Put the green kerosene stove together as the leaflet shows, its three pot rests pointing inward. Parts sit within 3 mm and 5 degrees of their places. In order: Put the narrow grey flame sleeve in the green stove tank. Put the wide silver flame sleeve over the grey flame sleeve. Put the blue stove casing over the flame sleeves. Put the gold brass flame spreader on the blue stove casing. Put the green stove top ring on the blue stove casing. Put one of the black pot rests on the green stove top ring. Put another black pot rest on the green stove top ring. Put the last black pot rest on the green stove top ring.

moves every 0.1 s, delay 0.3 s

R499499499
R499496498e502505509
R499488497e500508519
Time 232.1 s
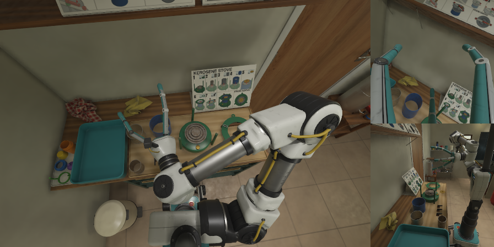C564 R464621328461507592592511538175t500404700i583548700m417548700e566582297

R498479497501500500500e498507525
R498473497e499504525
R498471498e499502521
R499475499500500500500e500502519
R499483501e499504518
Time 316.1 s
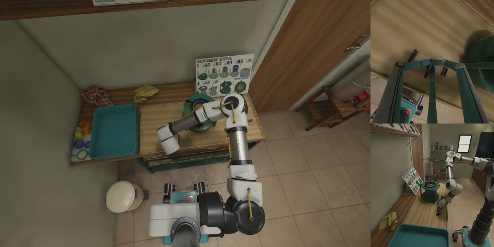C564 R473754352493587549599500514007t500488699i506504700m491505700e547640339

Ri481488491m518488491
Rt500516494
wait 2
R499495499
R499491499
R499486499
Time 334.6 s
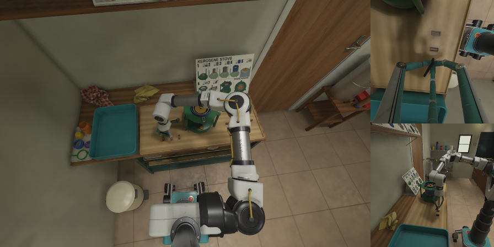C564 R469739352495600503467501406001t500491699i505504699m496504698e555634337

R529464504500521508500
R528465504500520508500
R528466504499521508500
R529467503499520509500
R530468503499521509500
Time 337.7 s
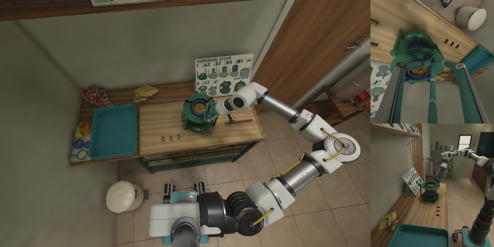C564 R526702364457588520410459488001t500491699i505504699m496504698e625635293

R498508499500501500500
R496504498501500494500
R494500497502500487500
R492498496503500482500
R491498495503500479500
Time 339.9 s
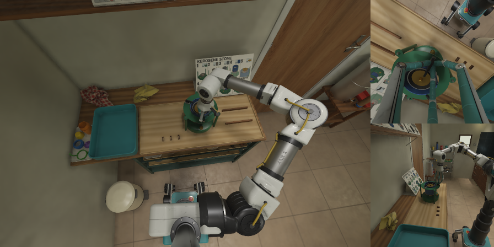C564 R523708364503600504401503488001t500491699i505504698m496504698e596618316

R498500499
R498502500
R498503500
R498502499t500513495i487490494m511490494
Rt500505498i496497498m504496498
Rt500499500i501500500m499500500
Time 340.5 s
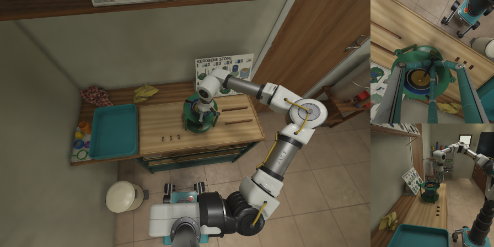C564 R523708364503600504401503488001t500491699i505504698m496504698e596618317

R498500499t500499500i501501500m499501500
Rt500499500i502501500m499501500
Rt500499500i502501500m498501500
R499499499t500495500i505503500m494503500
Rt500490499i509505500m490505500
Rt500493500i509504501m491504501
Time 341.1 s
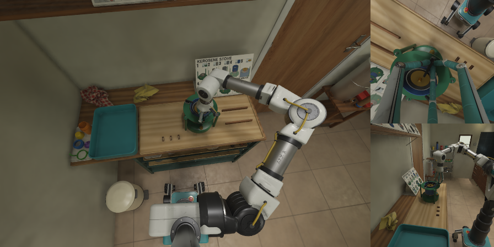C564 R522709364503600504401503488007t500487700i507506699m494506698e595618317

Rt500497500m494502501
hold
Ri501500500
Rm499500500
hold
hold
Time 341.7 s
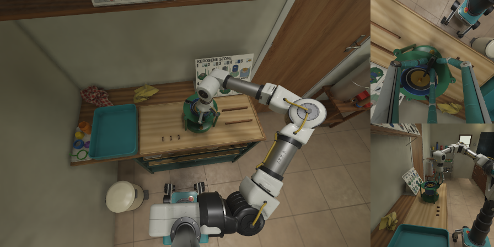C564 R522709364503600504401503488028t500479700i518510700m483510699e596618317

R498498499t500497500i504502500m496502500
R497495499
R496488498
R498479497t500498500m498501500
R501467490504500502500t500493500i506503500m494503500
R504459482509500503500t500498500i502501500m498501500
R508455470515500504500t500494500i505503500m495503500
R511456461519500504500t500498500i502501500m498501500e540484452
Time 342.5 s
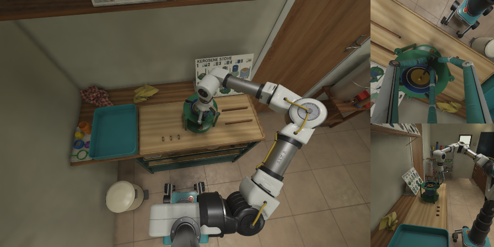C564 R522706364503600504401503488036t500476700i521512700m479512699e595617316

R512460455521500505500t500492500i507504500m494504500e544489446
R512465453520499505500t500489500i510506500m490506500e543496446
R511474456517499504500t500485500i513508500m487508500
R509483463512500503500t500484500i514509500m485509500
R505491477507500502500t500484500i515509500m485509500
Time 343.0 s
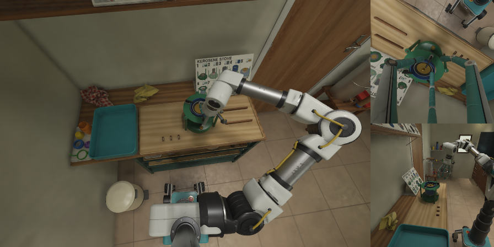C564 R526686351496595529401499488055t500465700i530517700m471517700e613610295

Rt500483500i515509500m485509500
R499498497t500487500i512507500m488507500
hold
hold
R499499498
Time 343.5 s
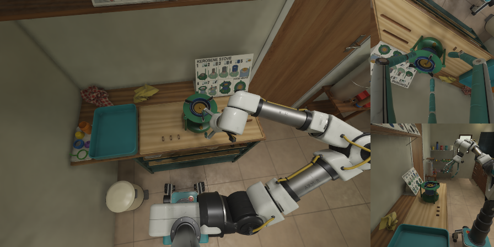C564 R528680341492590543401497487110t500438700i553531700m447531700e619611287

hold
hold
hold
hold
hold
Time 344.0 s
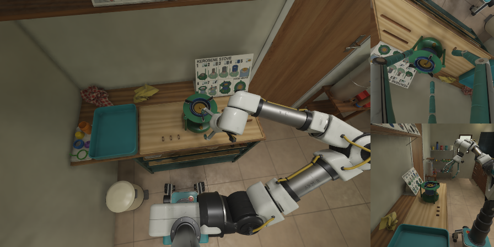C564 R528680341492590543401497487120t500434700i557533700m443533700e619611286

hold
hold
hold
hold
hold
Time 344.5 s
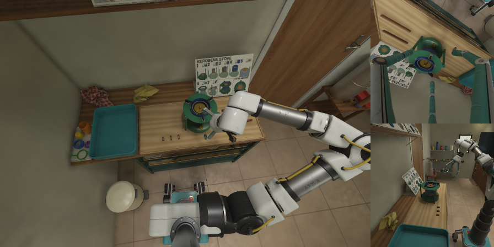C564 R529680341492590543401497487120t500434700i557533700m443533700e619611286

done
